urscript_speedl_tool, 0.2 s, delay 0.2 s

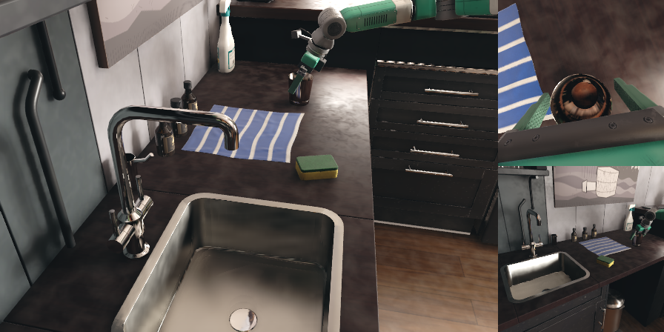R 162 542 1345, -39 91 15, 35 0 94, 110. Base. Camera 1470, 0 54 84, 100 0 0

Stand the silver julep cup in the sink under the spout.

speedl(in_tool([-0.001, 0.000, 0.000, 0.00, 0.00, 0.00]), a=5)
rq_move(91)
set_base([0.000, 0.000, 0.00])
